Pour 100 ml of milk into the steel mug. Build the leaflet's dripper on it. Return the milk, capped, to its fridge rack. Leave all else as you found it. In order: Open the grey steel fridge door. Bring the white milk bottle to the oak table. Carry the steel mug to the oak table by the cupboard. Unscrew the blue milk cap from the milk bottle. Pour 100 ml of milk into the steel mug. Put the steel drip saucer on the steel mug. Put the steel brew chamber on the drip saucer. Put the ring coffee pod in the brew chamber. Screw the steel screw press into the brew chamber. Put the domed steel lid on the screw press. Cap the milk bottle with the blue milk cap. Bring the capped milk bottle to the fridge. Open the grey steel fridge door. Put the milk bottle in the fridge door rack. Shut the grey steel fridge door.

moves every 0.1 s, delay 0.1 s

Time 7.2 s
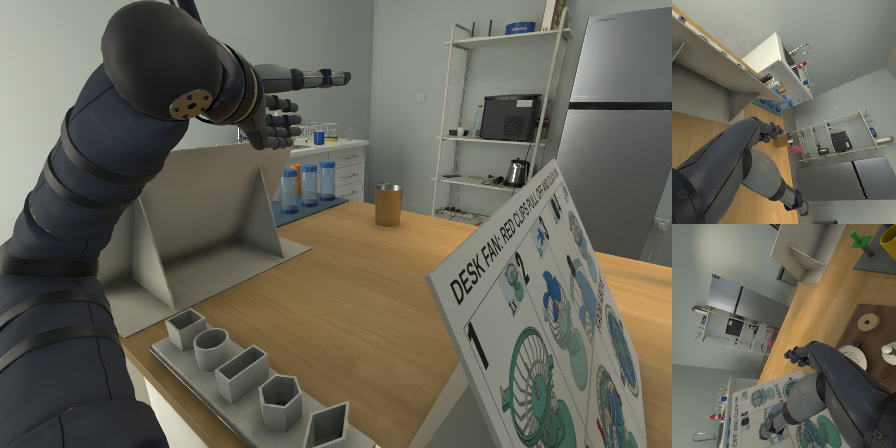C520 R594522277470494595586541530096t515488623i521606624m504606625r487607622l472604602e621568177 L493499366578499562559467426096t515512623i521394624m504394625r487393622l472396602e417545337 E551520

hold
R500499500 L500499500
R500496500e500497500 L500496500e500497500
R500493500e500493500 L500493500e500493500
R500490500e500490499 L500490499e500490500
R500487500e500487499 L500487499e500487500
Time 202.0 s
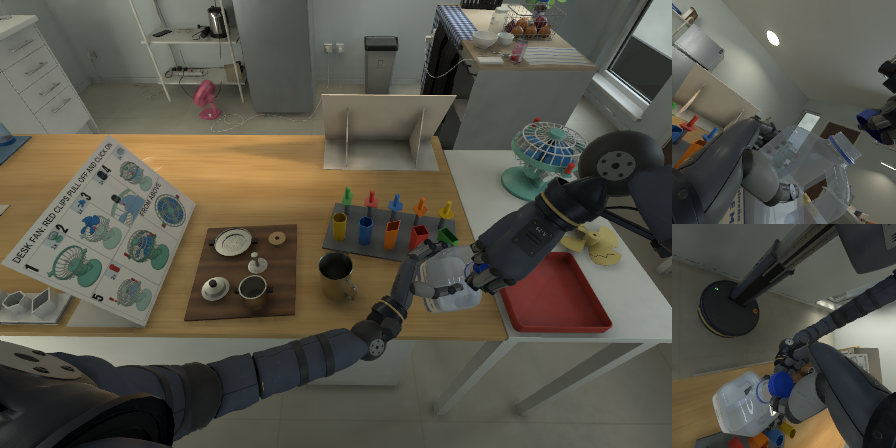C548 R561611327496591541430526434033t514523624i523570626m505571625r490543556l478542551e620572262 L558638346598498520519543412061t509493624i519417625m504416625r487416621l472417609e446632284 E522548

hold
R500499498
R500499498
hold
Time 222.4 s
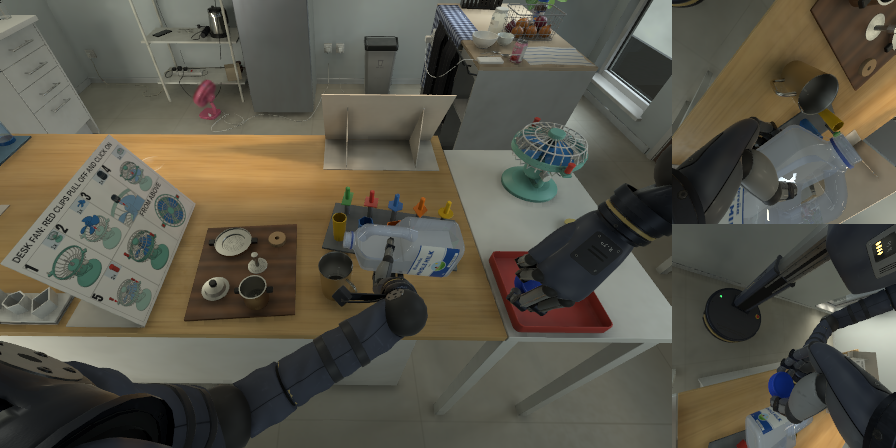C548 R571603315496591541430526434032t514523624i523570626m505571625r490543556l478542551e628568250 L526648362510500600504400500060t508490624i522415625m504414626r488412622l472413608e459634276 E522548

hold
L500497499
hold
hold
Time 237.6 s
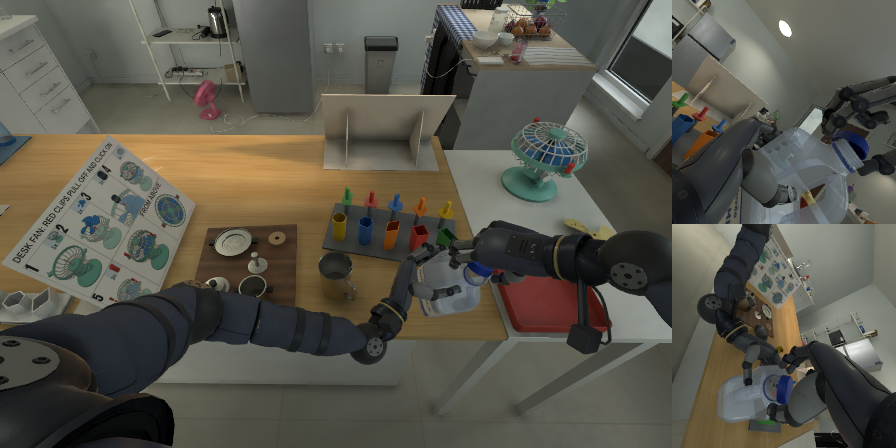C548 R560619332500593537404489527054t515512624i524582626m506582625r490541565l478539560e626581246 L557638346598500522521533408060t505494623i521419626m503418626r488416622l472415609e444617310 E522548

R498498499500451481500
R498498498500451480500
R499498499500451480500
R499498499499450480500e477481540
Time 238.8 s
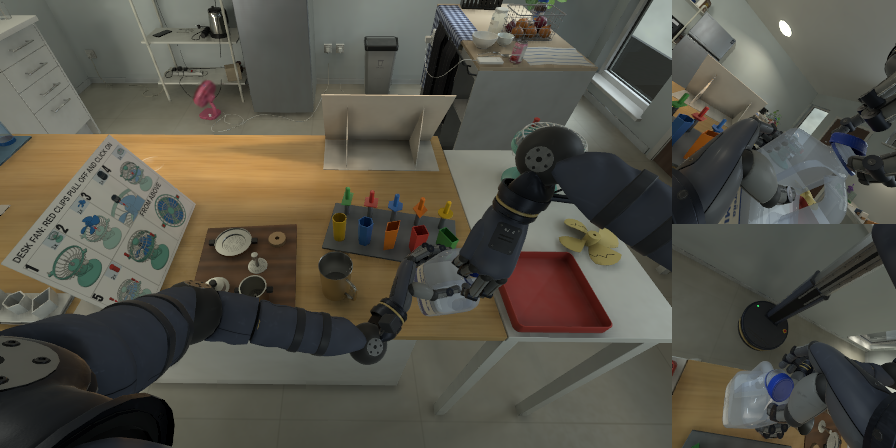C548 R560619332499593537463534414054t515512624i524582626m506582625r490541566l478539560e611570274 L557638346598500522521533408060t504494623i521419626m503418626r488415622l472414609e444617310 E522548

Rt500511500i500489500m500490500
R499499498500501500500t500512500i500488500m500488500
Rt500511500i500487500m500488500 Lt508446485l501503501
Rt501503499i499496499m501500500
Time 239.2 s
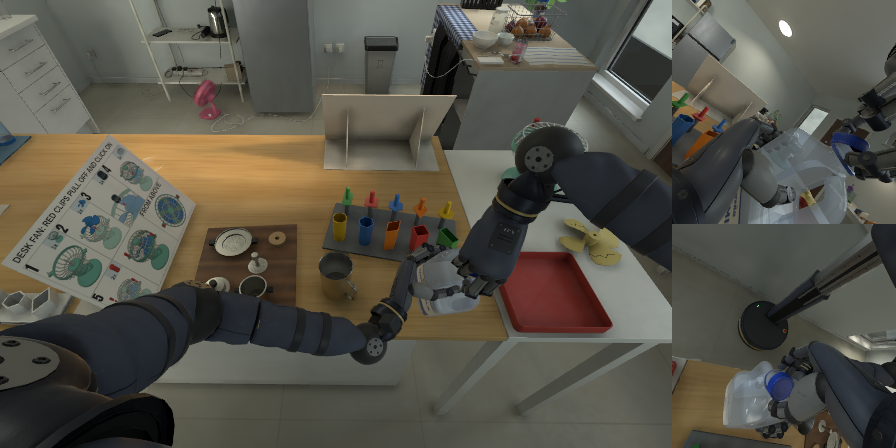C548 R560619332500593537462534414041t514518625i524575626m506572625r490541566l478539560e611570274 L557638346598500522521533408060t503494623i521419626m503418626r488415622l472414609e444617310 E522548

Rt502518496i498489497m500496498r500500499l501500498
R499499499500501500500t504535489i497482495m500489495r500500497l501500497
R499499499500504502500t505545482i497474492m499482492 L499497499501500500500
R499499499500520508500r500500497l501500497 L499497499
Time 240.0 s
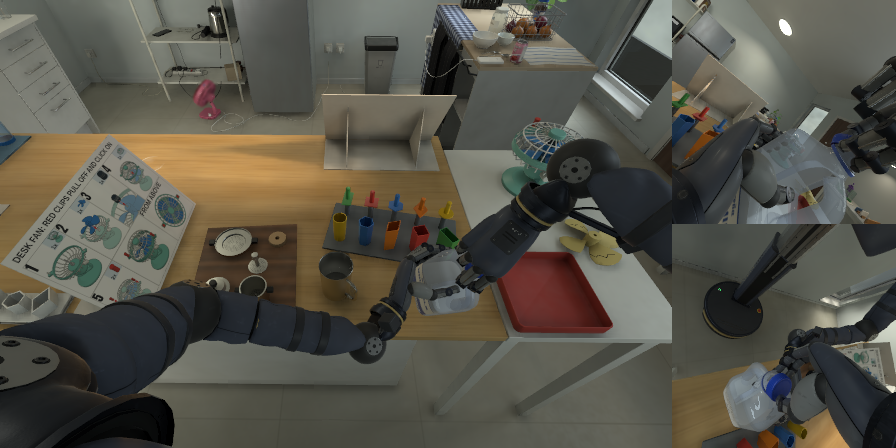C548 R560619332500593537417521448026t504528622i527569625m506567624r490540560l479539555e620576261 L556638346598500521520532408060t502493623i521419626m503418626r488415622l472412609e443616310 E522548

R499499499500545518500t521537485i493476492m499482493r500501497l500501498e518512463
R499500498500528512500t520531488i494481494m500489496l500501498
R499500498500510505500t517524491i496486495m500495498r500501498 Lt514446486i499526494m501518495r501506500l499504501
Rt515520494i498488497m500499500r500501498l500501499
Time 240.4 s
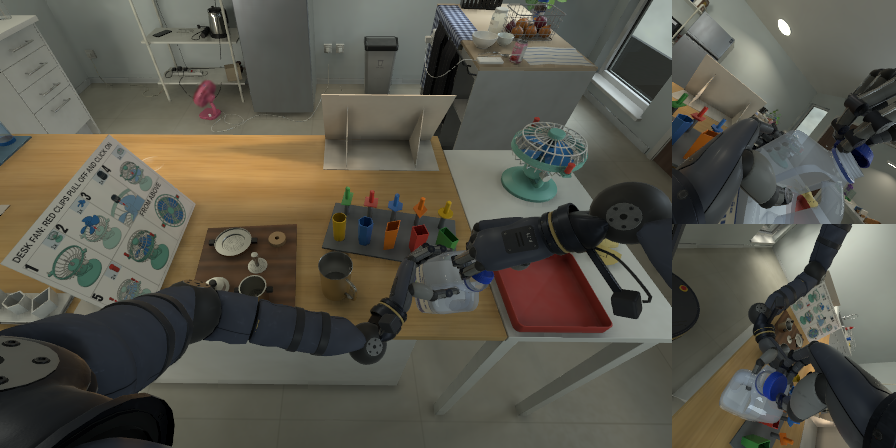C548 R560618332500593538400502496018t512529623i523565625m505560622r490541557l478540552e625579251 L557638345598500521520533408059t498494622i522421626m504418626r488414622l473410609e443617311 E522548

R498502498t510516495i499490497m500501501l500501499 L500497502500499500500t516446486
Rt509513497i499492498m500503502r500501499l500501499
Rt508511497i499493498m500503501r500501500 Lt517446486r499506499l499505501
R498501496500503502500t507508498
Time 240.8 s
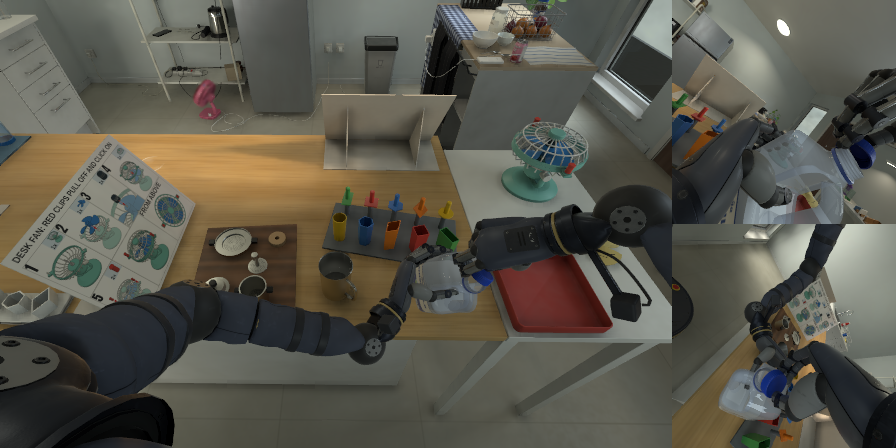C548 R561618332500593538400501497020t515528623i523566625m506562624r490542556l478542551e625579251 L556638345598500521519534408059t498494622i522421626m504418626r489414622l473410609e443617310 E522548

R498502496499520508500i499494498 Lt518446486l498505501
R498502497499537515500t507515496i499492498m500498499
R497502496500544518500t508524492i499488496m500493497e506516468
R496502495500544519500t509528490i498487496m500492497e495535469 Lt518446485i498527493r500507500l501505501
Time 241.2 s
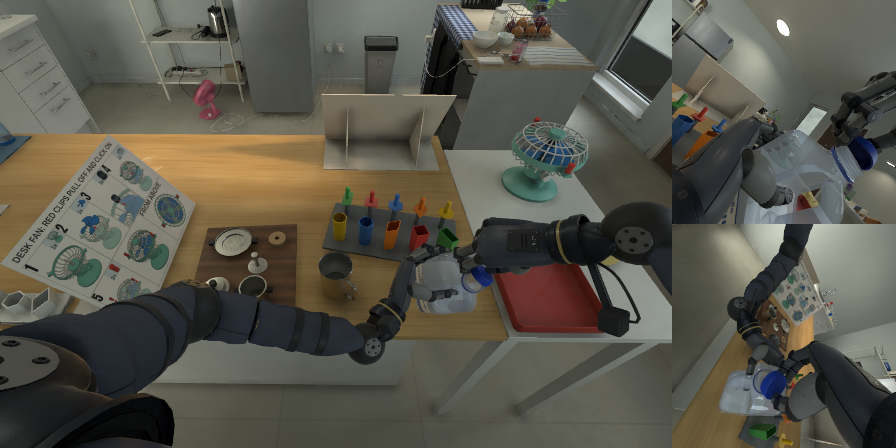C548 R561618333501593537406488533020t513528623i523564625m506562623r490543556l478542551e627582241 L556639345598500521519534408059t499494622i522421626m504418626r488414621l472411609e443616310 E522548

R494502496500545519500t511525491m500495498e479558472
R495503498500547519500t511520493i498490497e466567478
R496502499500549520500t510514496i500496499m500497499e457563485
R497501499501551520500t508508498i500502501m501500500e449558494
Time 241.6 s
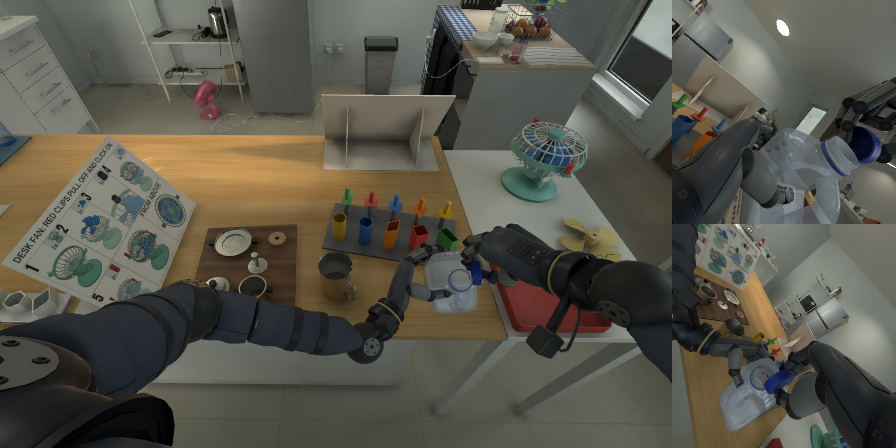C548 R561619332500593537453467582009t514535622i522557623m506560622r490543556l478542551e616606232 L556639346598500520519534408060t502493623i521419625m503417627r488414622l472414609e443616311 E522548

R497501499501552520500t508504499i500504501m500501500
R497500499500552520500t507500500i500505501m500502500 Lt513447485i500530493m502520494l500502500
R496499499500541516500t507497501i500506502m500501500 Lt510448485i500531493l500501500
R496500500500521508500i501507502m500497499
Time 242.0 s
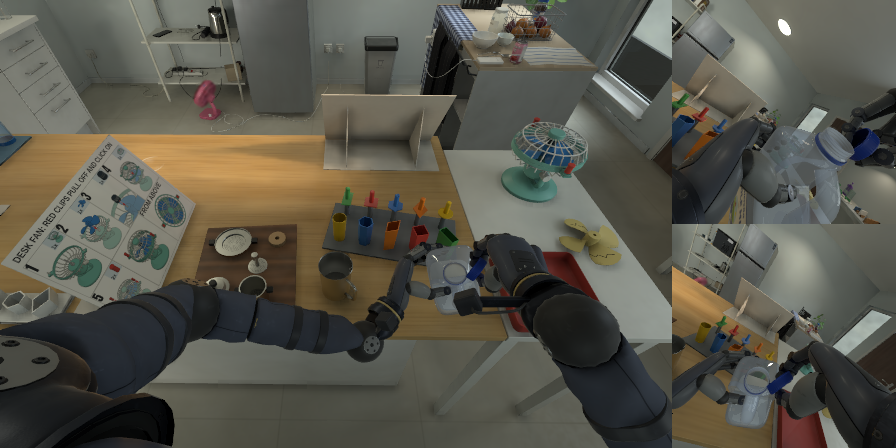C548 R561619332499593537530465589012t511534622i522558623m506564623r490543556l478542551e592625235 L556638347598500521520533408061t507493623i521417625m502417627r488415622l472415609e443616311 E522548

R497500500500507501500t505501500i501504501m500499500 Lt506447485l500501500
Rt505503499
Rt506505499i500498500
Rt507507498i499497499m500498499 Lt506448485m502521494l501502500
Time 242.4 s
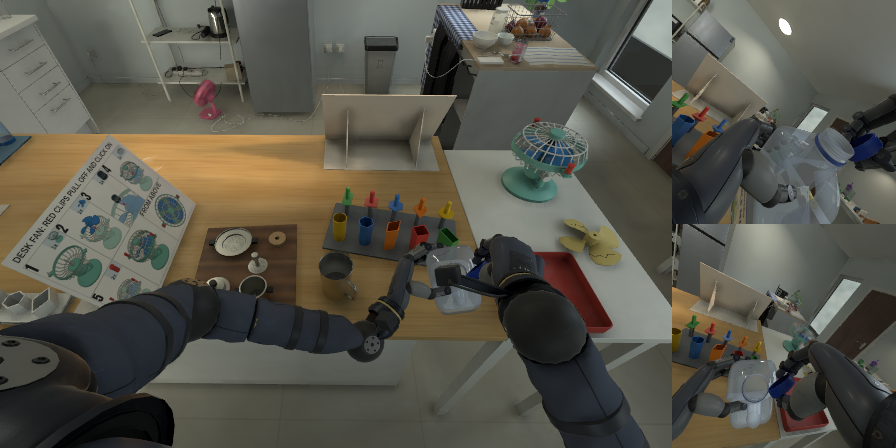C548 R561619332500593537541466585015t508533622i524562624m506564624r490543556l478542551e589626236 L556638346598500521520532407060t505493623i521418625m503417627r488415622l472415609e443616311 E522548

R498499499t508508498m500497499
Rt508511498i499494499m500493499
R498499499
Rt508511498i499494499 Lt507448485l500504501
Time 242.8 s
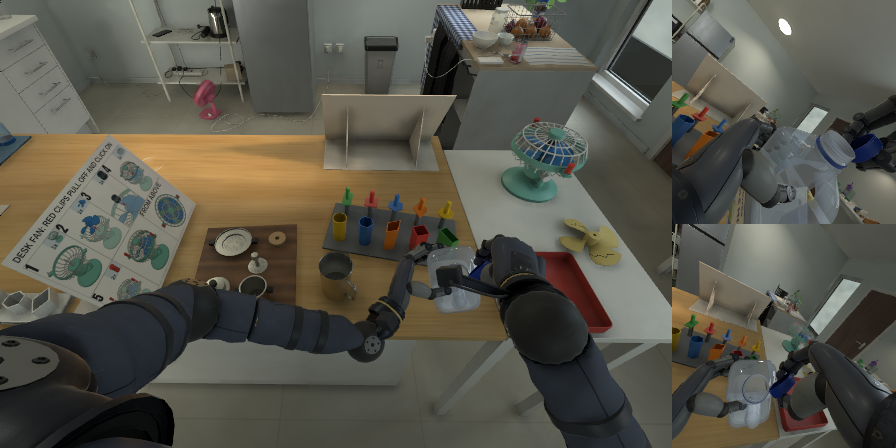C548 R562619332500593537541466585012t508534622i523560624m506563624r490543556l478542551e590626235 L556638346598500521520532407060t504492623i521418625m503417627r488414622l473414609e443616311 E522548

Rt508512497i499494498m500492497
R496499500t508507499i500499500m500496498r500500501l500500501
R494499500500499500500t507493502i501512502m500506500r500499502l501498503 Lt506448486
R493499500t507481502i502521502m500516500r500499505l501497505
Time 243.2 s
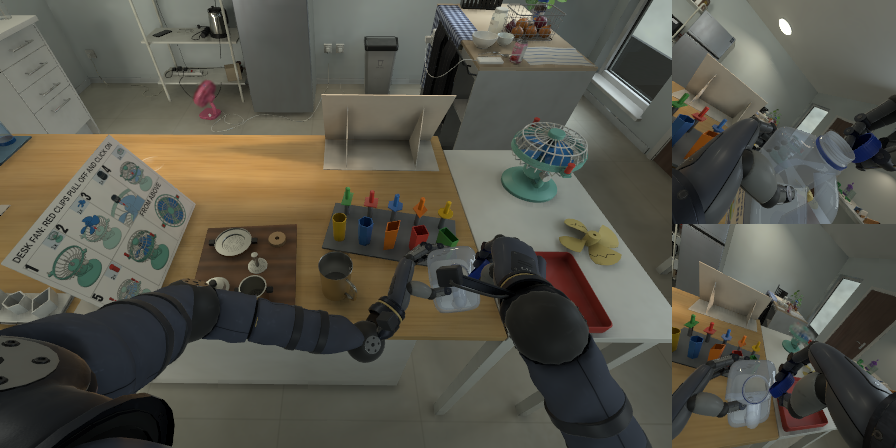C548 R562619332500593537541466585010t508535622i523556623m506564625r490543557l478542551e590626235 L556638346598500521520532407060t503492623i521418625m503416627r488414622l473414609e443616311 E522548

Rt507478502i502525502m500517500r500498508l500499504
R496499500500499500500t509479501i500516500l500500503
R498499499500499499500t506489500i499506500m500504500r500499505l500500502 Li500528494l499504501
R499499499500485493500t506495500
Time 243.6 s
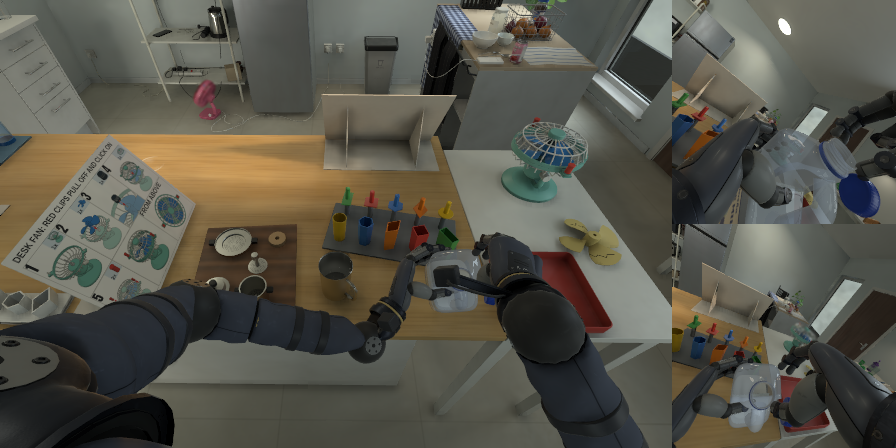C548 R560619332499593537539466585055t513511624i524581625m506581625r490540565l478540556e589626236 L556638346598501521520533408059t497493622i521420625m503417627r488414622l474412608e443616310 E522548

R499500499500466486500l500500502 Lt514448487l497506501
R500500499500454481500
R501500498500450480500t500502500
R501499498500450481500t498503500l501500501 Lt515447487m502520494r500507500l496507502
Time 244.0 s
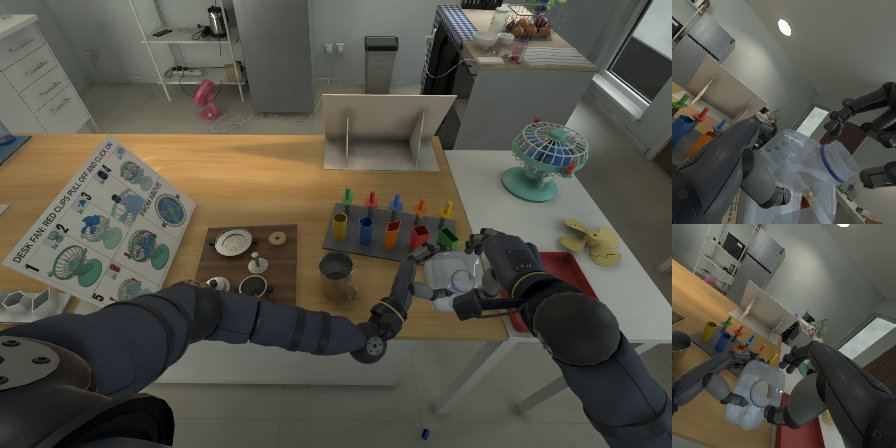C548 R560619332501593537485464592058t518508624i523581625m506581625r490540566l478539559e610612232 L557638346598501522520533408059t498493622i522420626m503417627r488414621l473412608e444617310 E522548

R500498498500452482500t497504500
R499498499501453482500e532448515
R499499499501454482500e524448523 L498497499t515447486l496505501
R501499500500454482500e513457529
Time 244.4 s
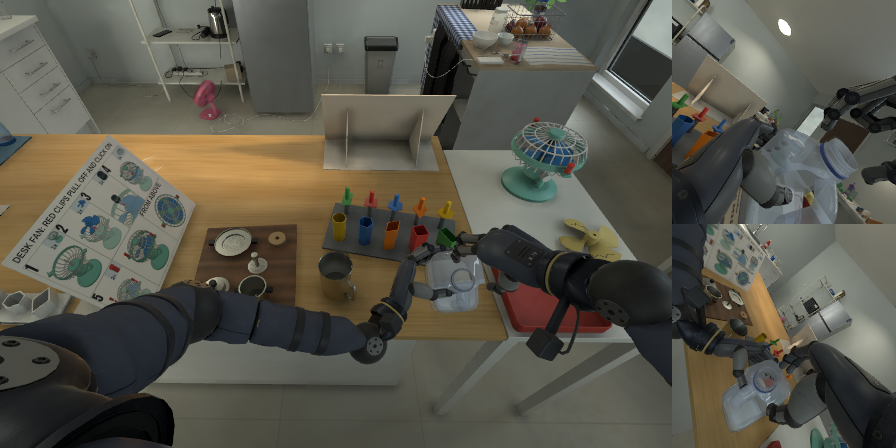C548 R560619332501593537422477558054t515512624i523581625m506581625r490540567l479539559e625590238 L557638346598501522520533408059t499493622i522420626m503417627r488414622l473413609e444617310 E522548

R502498500499452482500
R499498499499450481500
R498499498500450481500
R499500498500450480500
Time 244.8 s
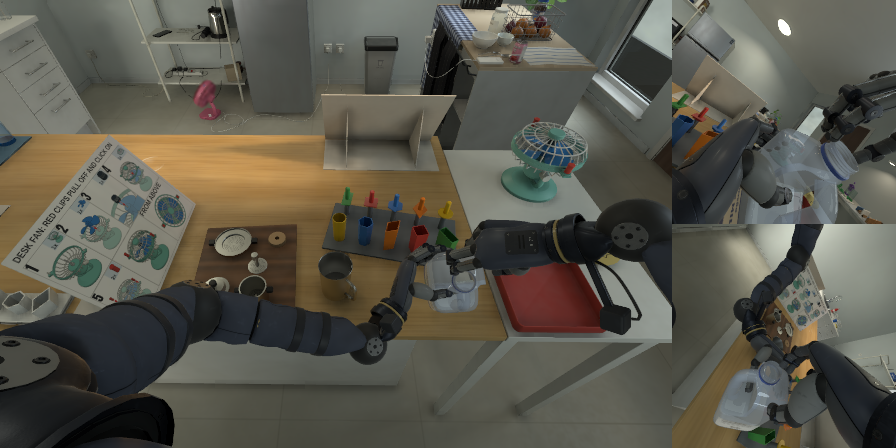C548 R560619332500593538400503492055t515512624i523583625m506581625r490540567l479539559e622582254 L557638346598501522520533408059t498493622i522420626m503417627r489414622l473412608e443617310 E522548

R500500499500450480500i501497500 Lt517447487l496506501
R500499499500451479500i501496500e478479540
R500500499500451479500i501496500
R500500499500451479500 Lt517447486i498527494l497508502
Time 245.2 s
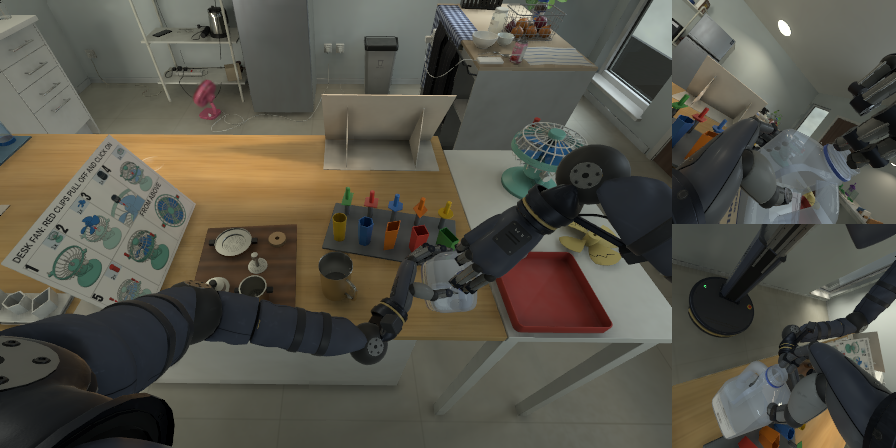C548 R560619332499593538436528428055t515512624i524582625m506583625r490540567l479539559e613574270 L557638346597501522521533408059t499493622i522420626m504417627r489414622l472412608e444617310 E522548

R500500499500451479500i500498500e479477528
R500500500500460483500m501498500e485471521
R500500500501479490500i500501500 Lt516446486l498506501
R500500499
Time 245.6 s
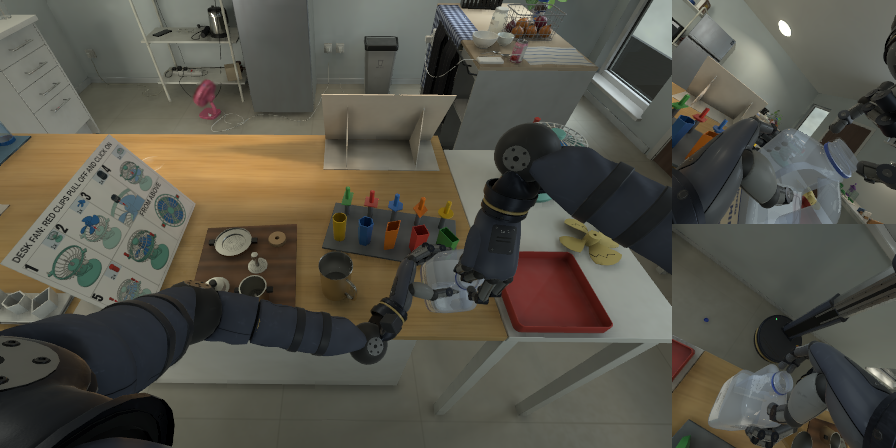C548 R560619332499593537499537407053t515512624i524579625m506582625r490540567l479539559e607564278 L557638346597501522521533408060t502494623i521420626m503418627r488415622l471413609e444617310 E522548

hold
hold
R499499499500501500500t500508500i500492500m499493500 Lt512446485i499528493l500504501
Rt500512500i500488500m499488500
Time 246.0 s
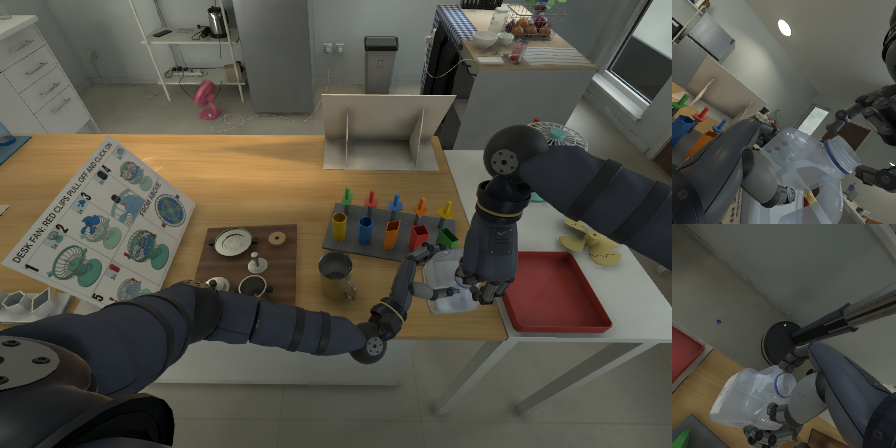C548 R560619332500593537501537407053t515513624i524581625m507581625r490540567l479539559e606565279 L557638346598501522520533408060t503494623i521420626m503418627r488415622l470414609e443617310 E522548

Rt500511500i500488500m500501500
R499499499500501501500t500510500i500495500
Rt500502500i500495500 Lt510446485l501503501
Rt500502500
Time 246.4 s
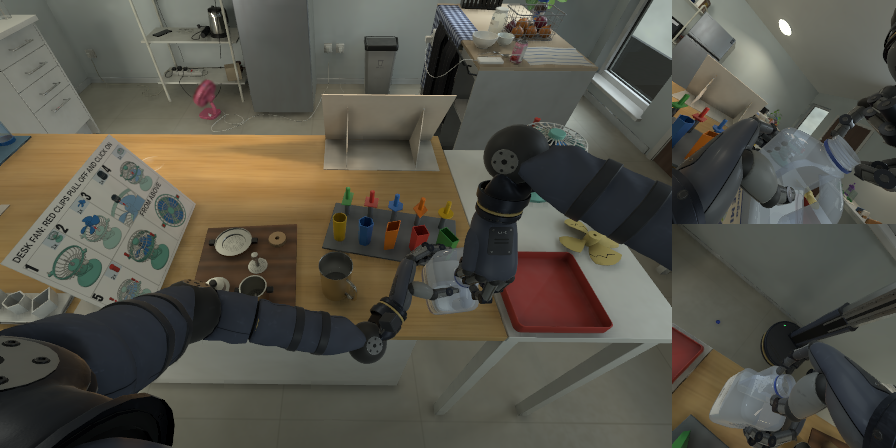C548 R560619332500593537499537407033t515526624i524568625m507581625r490540567l479539559e607565279 L557638346598501522520533408060t503494623i521420626m503418627r488415622l471414609e444617310 E522548

Ri499499500
R499499499500504501500t501510498i499496499m499494499r500500498l500500499
R499499498501520508500t502524492i498489496m499486497r500500497l500500498
R499499498501537515500t504536483i497481493m499478494l500500497
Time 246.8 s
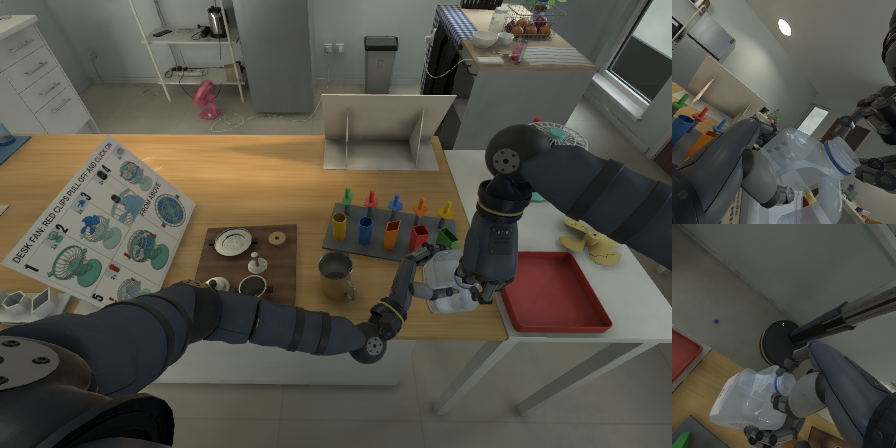C548 R560619332500593537493537407025t515532623i523564625m507580625r490540566l479539559e608566277 L557638346598501522520533408060t502494623i521419626m503418627r488415622l471413609e444617310 E522548

R500499499500546519500t504531483i498484493m499479493r500500497 Lt510447485r500506500l501502500
R500499500500548520500t503522488i498487495m499478493r500500497l501500498e522515472
R499498501501548519500t503516492m499484495r500500497l501501498 Lt505448485i500532493m503521494
R497498502502545518500t504514493i499488496r500500497l501501498
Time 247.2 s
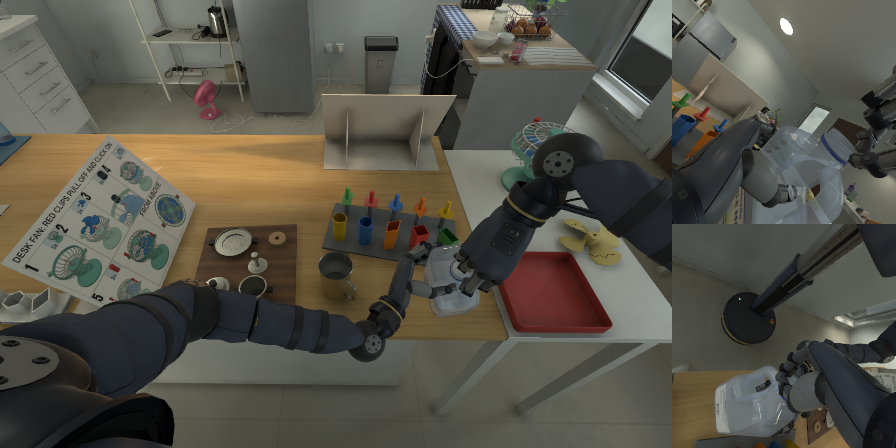C548 R561619331500593536430526433000t515551616i522556622m508571623r491540562l479539556e617573265 L556638347598501522520531407061t507492623i520417625m502416627r487415622l472415609e443616311 E522548

R497497503502529512500t503508497i500488497m498491498r500500497l500500498 Lt510448485i501532493m502521495l501502500
Rt500477508i502508502m499500504r500500502l499499502
R499497504502503502500m499501505
Rt500480506m499501505 Lt506449484r500506499l500502500
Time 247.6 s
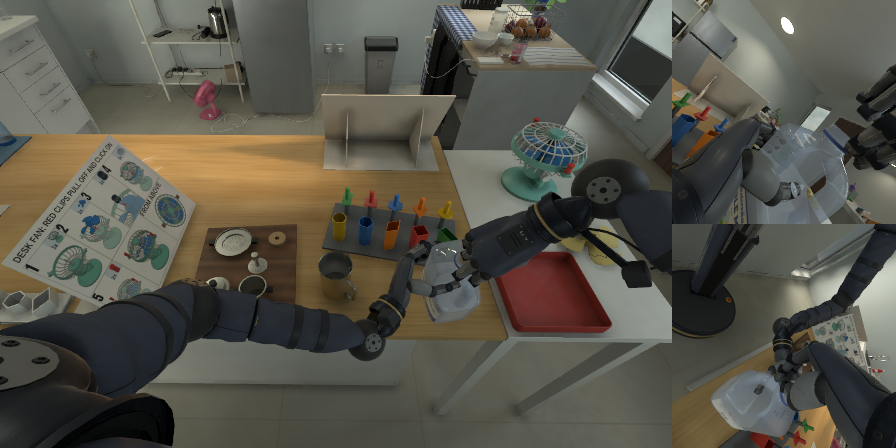C548 R560619331500593537409515461003t515543621i524558624m507565623r491540561l479539555e621576260 L556638347598501522520531407061t513491624i518415626m502415626r488417622l473417609e443616311 E522548

R500501503501501500500m498499503r500500502l500500502
R499501502r500500502
Rl501500502 Lr501506499l500502500
R499499498500500500500m498499501r499500502 L499497498500500499500
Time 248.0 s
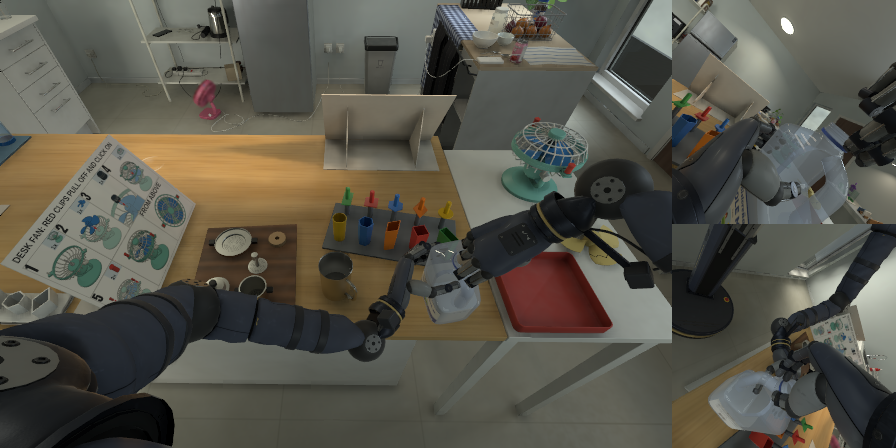C548 R560618331499593536409514461020t515530624i524564625m507565626r491540564l478539558e621576259 L556639347598501522521531407061t513491624i518415626m502415626r487417622l473418609e443616310 E522548

Rl500500502 L499498499
Rl500500501 Lt506448484l500503500
Rm499499499
hold
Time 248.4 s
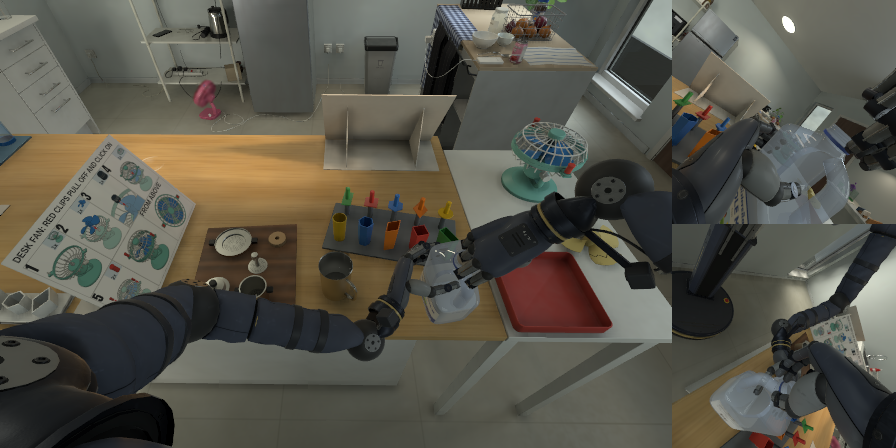C548 R560618330499593536409514461020t515529624i524564625m506565627r490540565l478539559e621576259 L556639348598501522521530407061t513492624i519416626m503416626r488417621l473419609e443616310 E522548

R499499500501501500500
R499499500501515505500m500499499
R499499500500535513500
R500499500500547518500m500499499 L501497496502500499500
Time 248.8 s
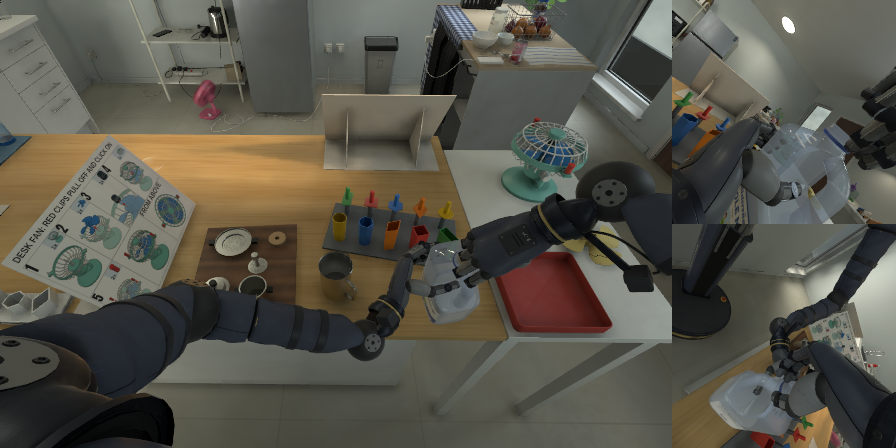C548 R560619330499593536403509475020t515529624i524564625m506565626r490540566l479539559e624578253 L556639348598501522521530407061t514492624i519415626m503416626r488418621l473419609e443616310 E522548

R501499500501550519500 L501496495r500506500l500503500
R501498500501548519500
R499498500501545518500e501524469
R498498502501544517500e487547473
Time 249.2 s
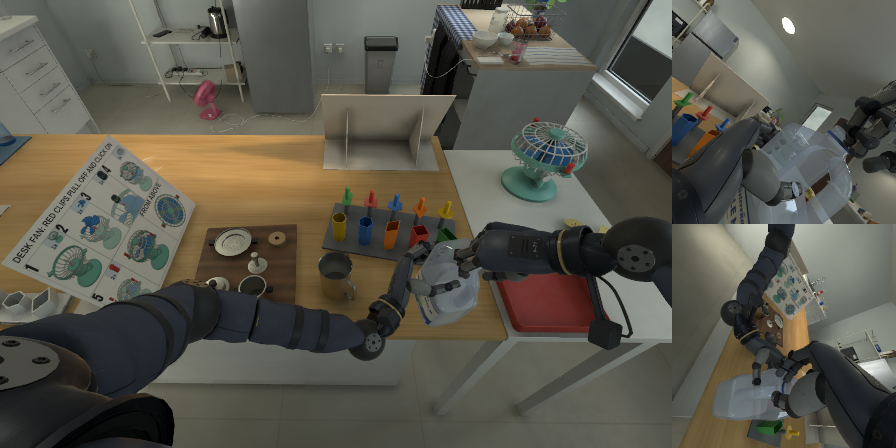C548 R560619330499594535412483544019t515529624i524564625m506563625r490540566l479539559e627584239 L556639348597501523521531407061t515492624i519415626m502417626r488418621l473420609e443617311 E522548

R499499502501546517500m500502501e471563477 Lm502519496l499503501
R502499502501549518500m500503501e462563484
R504498502501552518500m500504501
R504497502501548517500m499505502 L498498497l501502500
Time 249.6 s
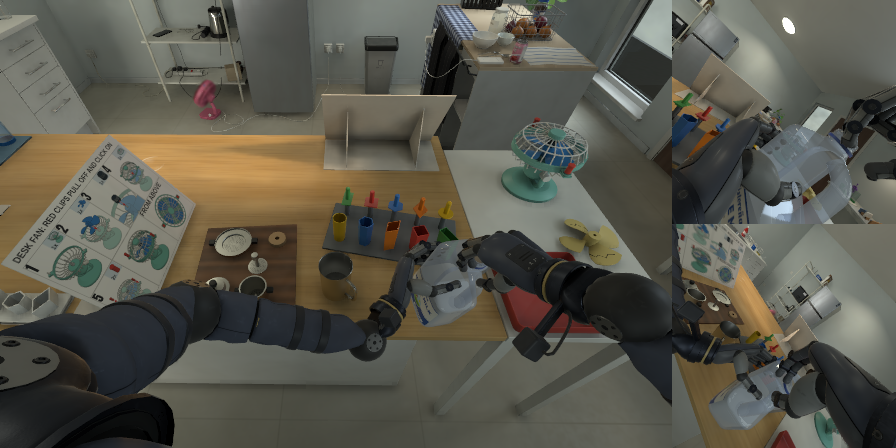C548 R559619330498594535465466587018t515529624i524564625m507561624r490540566l479539559e613609232 L556638348597502523521531407061t514492624i519416626m502417626r488418621l472420609e443617310 E522548

R504497501501531510500m499506502
hold
Rm499508503 Li500530494
hold
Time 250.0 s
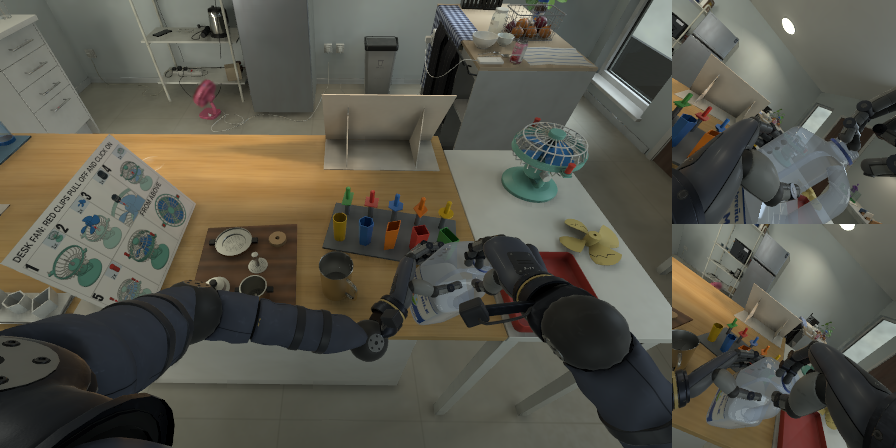C548 R559618330498593536502464593018t515529624i524564625m507561624r490540566l479539559e606617232 L557638348597502523522531407061t510493624i520417626m503417626r488418621l473418609e444617310 E522548

R503498500m499509503
R499497498m499510503 Lt510447484
R497495497
R497489494m499510503
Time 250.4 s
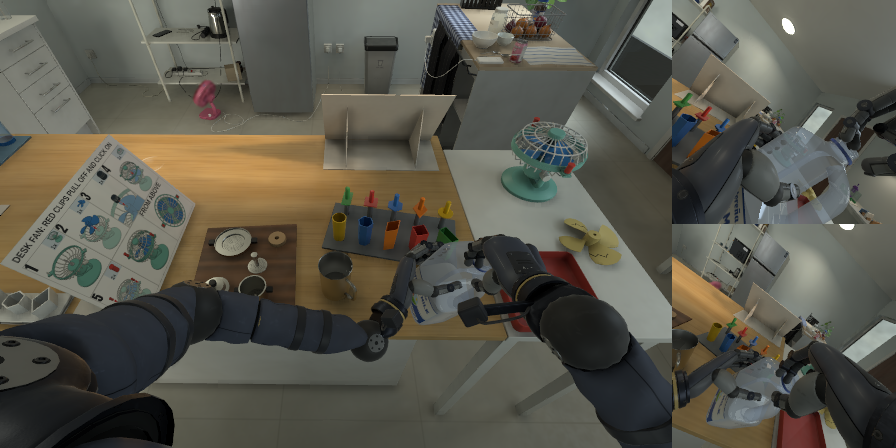C548 R558618330498593536502464593019t515529624i524564625m506563625r490540566l479539559e605617233 L557638348597502523522531407061t511493624i519416626m502417626r488418621l473418609e444617310 E522548

R499483492 Lt510447483l500503500
R500480489
R502478486m501496499
R510474482m501493498
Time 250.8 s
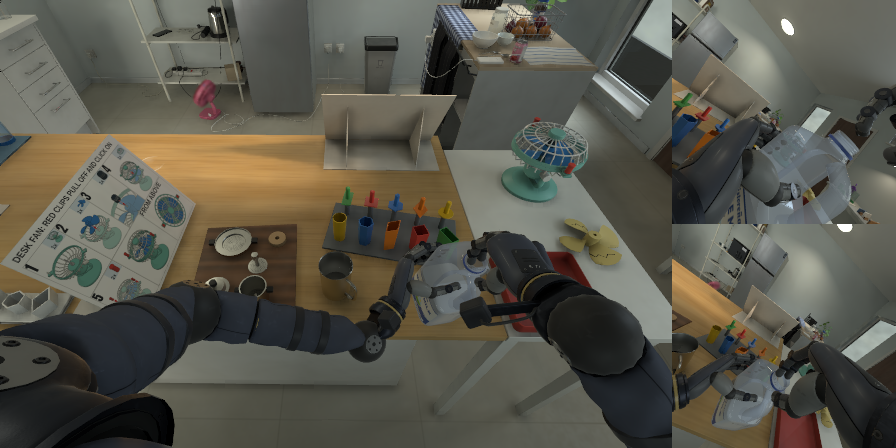C548 R558611326499593537502463593023t515529624i524564625m505572627r490540566l479539559e606615234 L556639347597500522521531407061t513493624i520417626m503417626r488419622l472420609e443617310 E522548

R517470479 Lt510446483m501518496l500503500
R521469477
R521469476
R519473479
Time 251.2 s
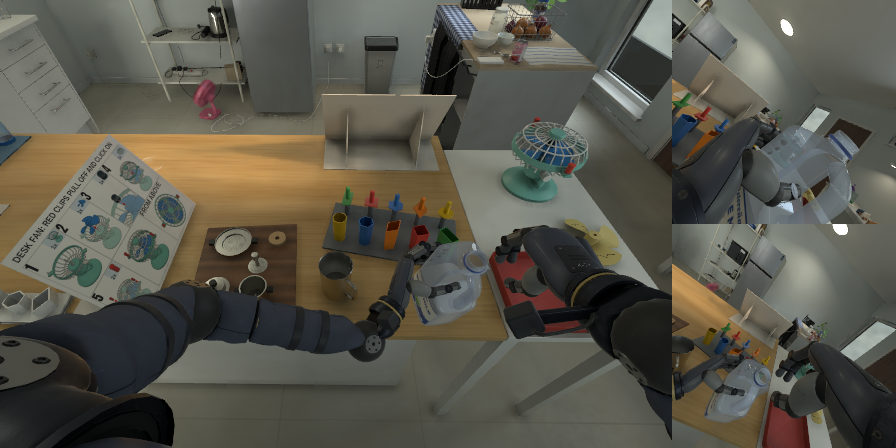C548 R566599318499593537503463593020t515529624i524564625m506565625r490540566l479539559e615608231 L556639347598500522521532408061t513494624i519417626m502417626r488419622l472420609e443617310 E522548

R511483488 Lr500505499l501503500
R503494496
hold
hold
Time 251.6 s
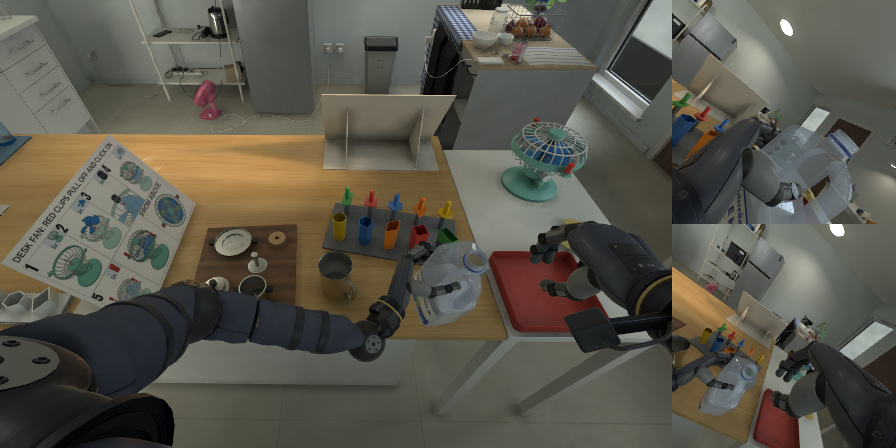C548 R570593314499593537502463593020t515529624i524564625m506565625r490540566l479539559e617605229 L556639347598500522521532408061t513494624i519417626m502418626r488419622l473420609e443617310 E522548

hold
E497502
E479510
E449525
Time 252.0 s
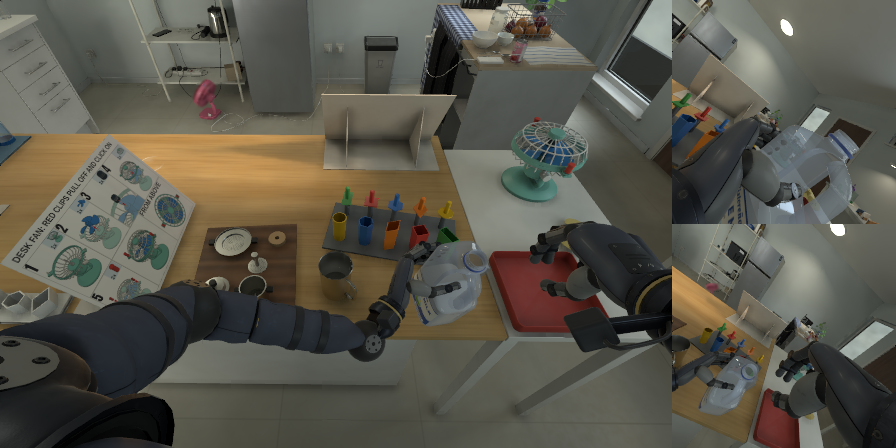C548 R570593315499593536502464593020t515529624i524564625m506565625r490540566l479539559e617605230 L555638348597500523522532408061t513494624i519417626m502418626r488419622l473420609e443617310 E522548

E415542
E390555
E380560
E388555
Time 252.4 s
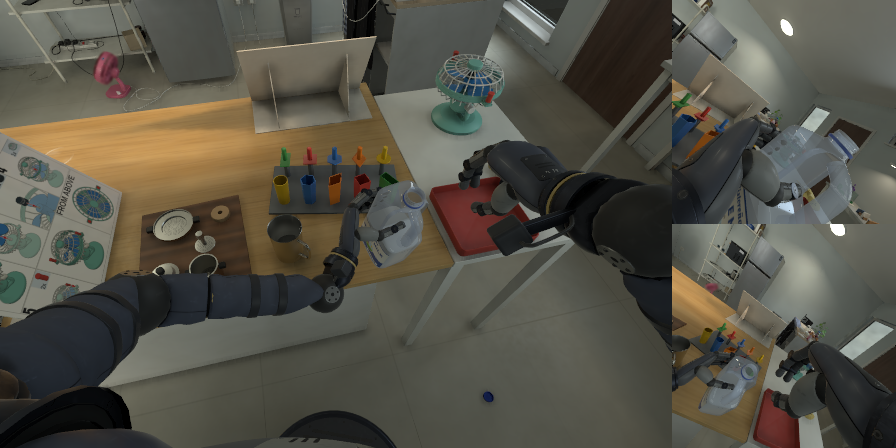C558 R537590336486593534469464588020t515529624i524564625m506565625r490540566l479539559e611602273 L511636362583500555552532421061t513494624i519417626m502418626r488419622l473420609e420614287 E501558

E413543
hold
hold
hold
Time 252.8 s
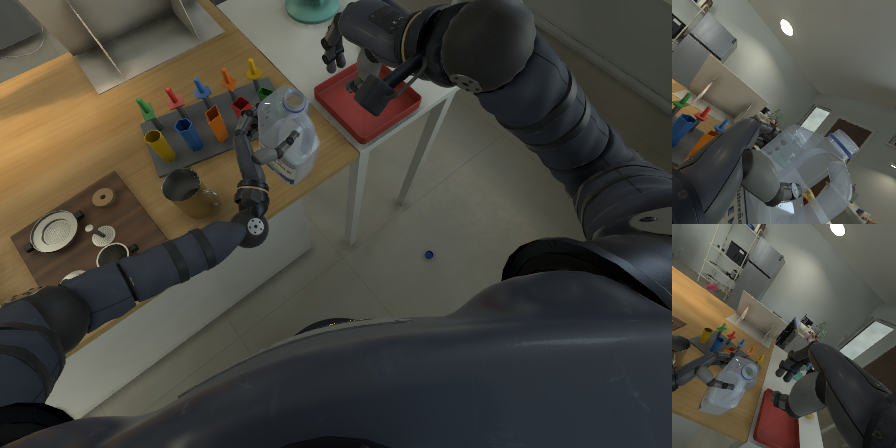C569 R499588345475593527441464572020t515529624i524564625m506565625r490540566l479539559e590600312 L466633360559500581577532444061t513494624i519417626m502418626r488419622l473420609e406611258 E481568

hold
hold
hold
hold
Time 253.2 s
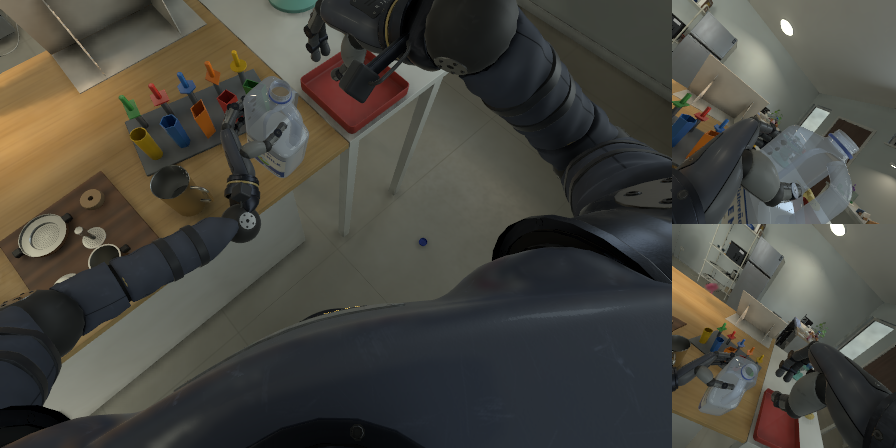C569 R497588345475593527439464571020t515529624i524564625m506565625r490540566l479539559e589600313 L464633360558500582577532445061t513494624i519417626m502418626r488419622l473420609e406611257 E480569

E504497
E523483
E554462
E584442
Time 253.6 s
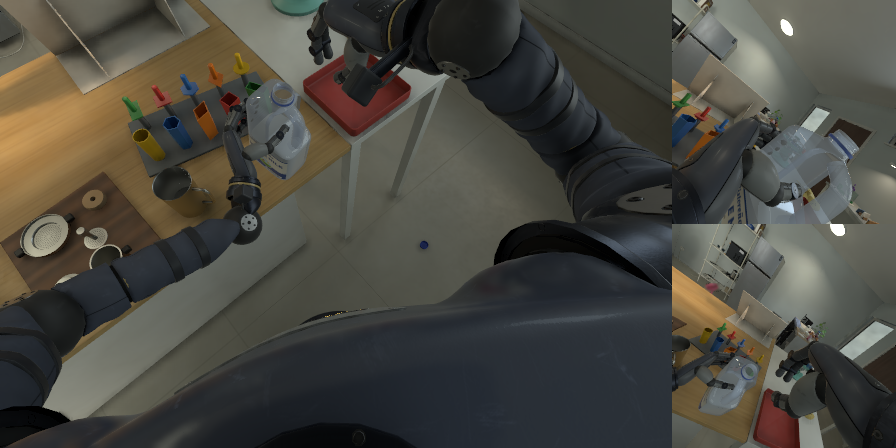C567 R502588344476593528443464574020t515529624i524564625m506565625r490540566l479539559e593600309 L470633361561500579575532442061t513494624i519417626m502418626r488419622l473420609e407611261 E483567

E599432
E593436
E566454
hold
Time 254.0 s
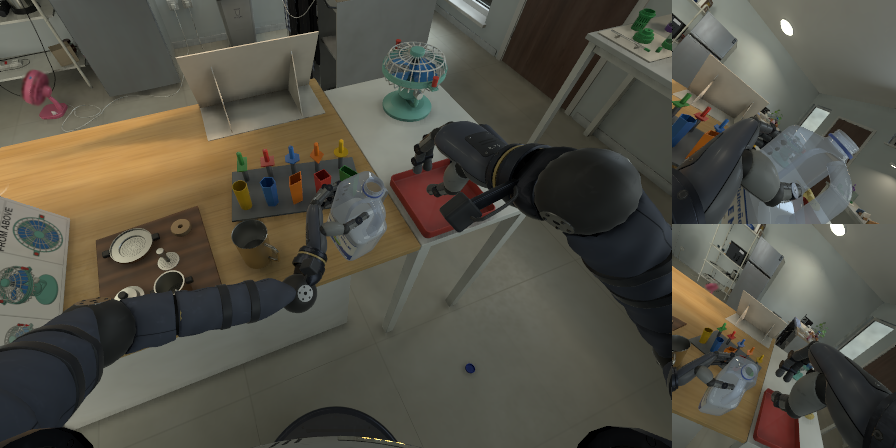C552 R543592331489593535475464590020t515529624i524564625m506565625r490540566l479539559e613604264 L520638359587500549547532418061t513494624i519417626m502418626r488419622l473420609e423616291 E505551

hold
hold
hold
Lm502517497l502504501
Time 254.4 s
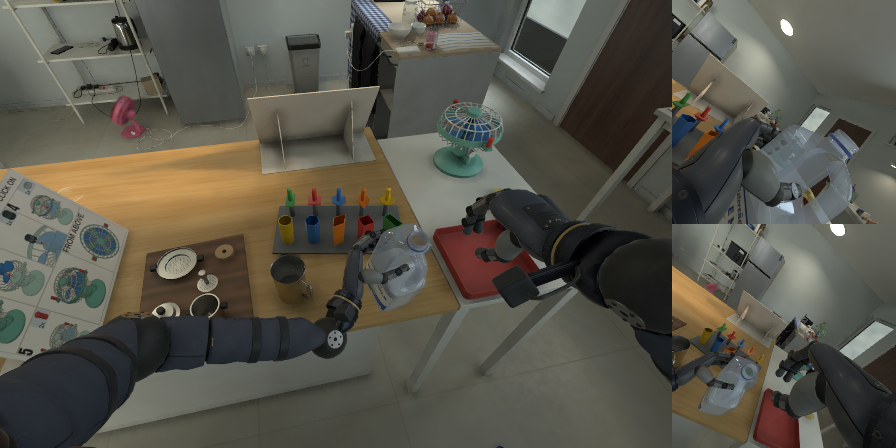C548 R551593327492593536483464592020t515529624i524564625m506565625r490540566l479539559e615605254 L530639356591500542540532414061t513494624i519417626m502418626r488419622l473420609e428617297 E510548

hold
Lt510446484l501503500
L500495503499495499500t510446483l501501500
L500493509497487497500
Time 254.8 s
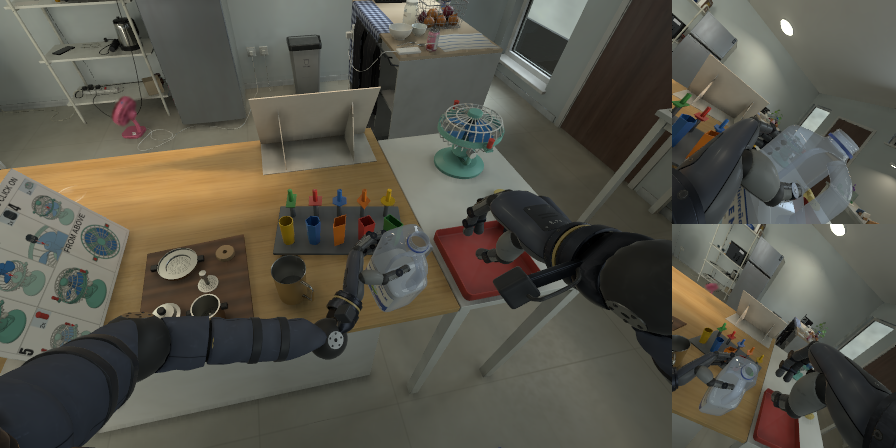C548 R551593327492593536483464592020t515529624i524564625m506565625r490540566l479539559e615605254 L530639357590500543540532414061t515494624i520417626m503418626r488419621l473421609e429617296 E510548

L500492512496482495500
L501493512496482495500e525509493
L502495512496482495500e528507494
L501498512497482495500e532507493
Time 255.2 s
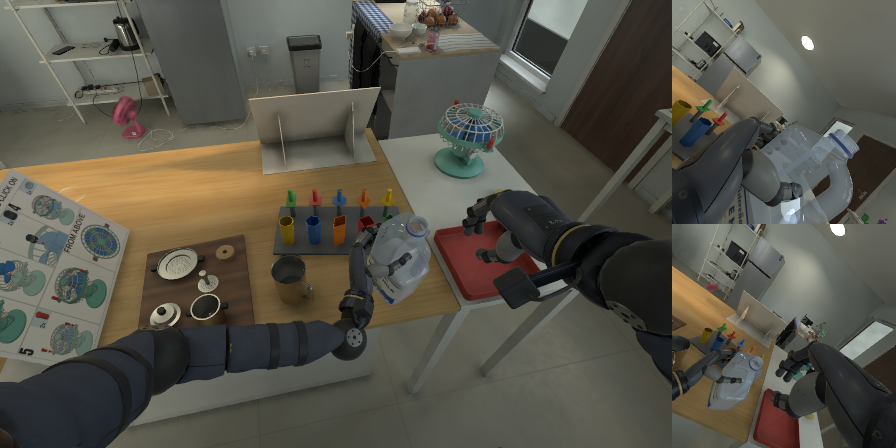C548 R551593327492593536483464592020t515529624i524564625m506565625r490540566l479539559e615605254 L530637363577498564562524425061t514494624i520417626m503418626r488419621l474420609e439621293 E510548

L501503512498482495500e536506492
L501506512498481494500e540503492
L502508511497481494500e544499494
L503509510497482494500e545493499
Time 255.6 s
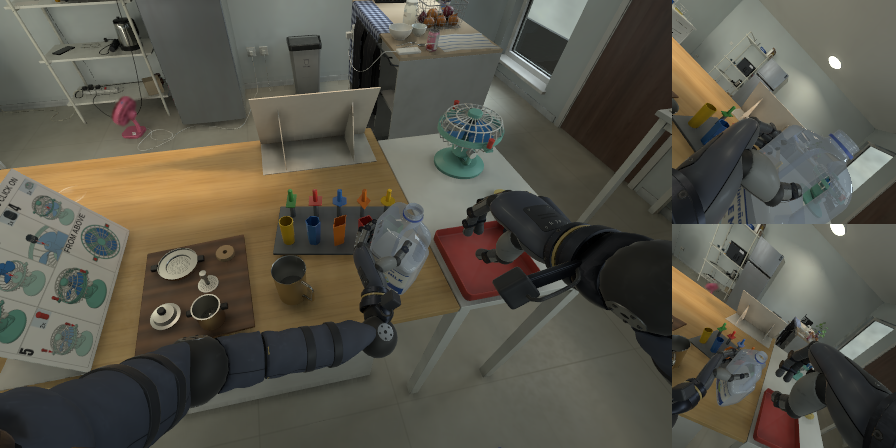C548 R551593327492593535483464592020t515529624i524564625m506565625r490540566l479539559e615605254 L530639369556496582582516445061t514494624i520417626m503417626r488419621l474420609e457623290 E510548

L502505507498488496500e532491502
L501499502500495498500e514495502
L499497500
hold
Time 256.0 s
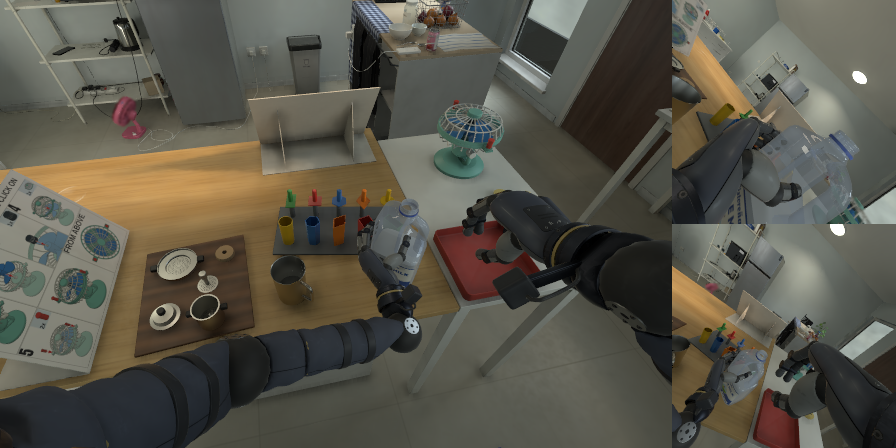C548 R551593327492593535483464592020t515529624i524564625m506565625r490540566l479539559e615606254 L530642372544495590590513457061t513493624i520417626m503417626r488419621l474419609e465620290 E510548

hold
L500501498499500498500
L500506498e503498501
L500511498500500498500e506496503
